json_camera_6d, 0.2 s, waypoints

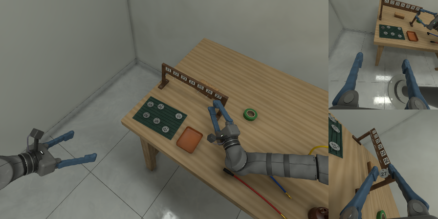R 217 -13 858, -22 -81 54, 31 -58 -75, 31. L -301 132 721, 54 -13 83, 75 52 -40, 124. Camera 829, 0 -56 -83
{"right": {"position": [0.217, -0.013, 0.858], "rotation": [-0.926, 0.001, -0.379, 0.308, -0.580, -0.754], "gripper": 0.031}, "left": {"position": [-0.301, 0.132, 0.721], "rotation": [0.383, -0.844, -0.376, 0.753, 0.521, -0.403], "gripper": 0.124}}

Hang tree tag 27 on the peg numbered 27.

{"right": {"position": [0.221, -0.018, 0.862], "rotation": [-0.925, 0.001, -0.379, 0.308, -0.581, -0.754], "gripper": 0.028}, "left": {"position": [-0.301, 0.132, 0.721], "rotation": [0.382, -0.844, -0.377, 0.752, 0.521, -0.403], "gripper": 0.124}}
